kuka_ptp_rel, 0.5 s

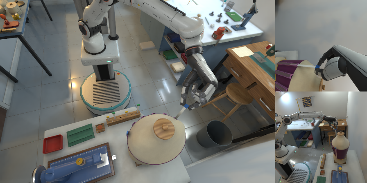R joints -44 35 64 -71 54 -3, 751 420 416, 54 -53 -65, 72 70 3, 0, tips 30 54 177, 31 88 178, 9 62 106, -14 57 94, -30 54 89. Torso joints 509. Camera 949 143 881, -52 15 -84, 17 98 7

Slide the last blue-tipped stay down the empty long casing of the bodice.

PTP_REL {A1 0.83, A2 2.63, A3 8.44, A4 -8.39, A5 -7.04, A6 15.90}
